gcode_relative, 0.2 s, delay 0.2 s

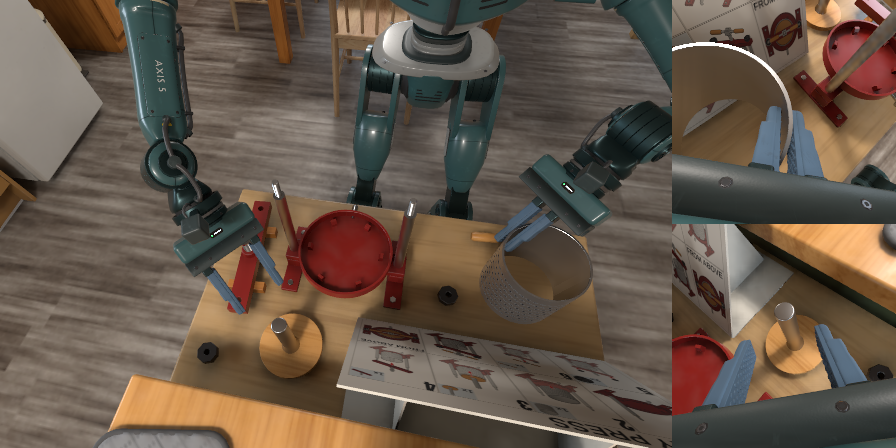R 639 -232 949, 47 56 -69, 77 -64 0, 56. L 500 122 959, 45 -56 -70, -77 -63 1, 8. Base. Camera 806 -60 1472, -49 -13 -86, -19 98 -4

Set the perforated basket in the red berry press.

T2 G91 G1 X21.0 Y-35.8 Z21.7 A0.0 B0.0 C0.0 S0.0
